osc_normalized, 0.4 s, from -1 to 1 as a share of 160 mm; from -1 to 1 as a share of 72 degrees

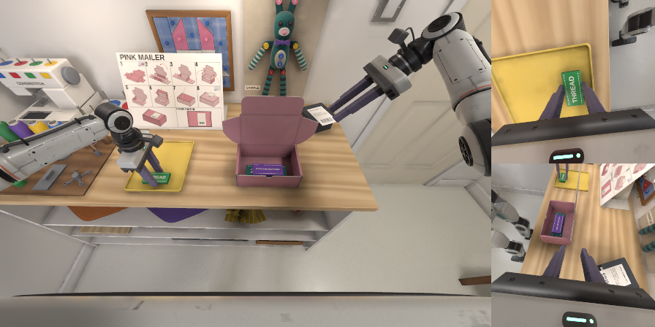R 613 -282 210, -1 61 -79, 100 -3 -3, 40. L 498 318 19, 0 0 -100, -100 2 0, 44. Base. Head 0 52. Camera 145 0 551, 61 0 -79, 0 -100 0

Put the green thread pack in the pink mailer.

[0.000, 0.000, 0.000, 0.000, 0.000, 0.000, 0.38, 0.005, -0.044, 0.240, 0.000, 0.000, 0.000, 0.36, 0.000, 0.000, 0.000, 0.000, 0.000]
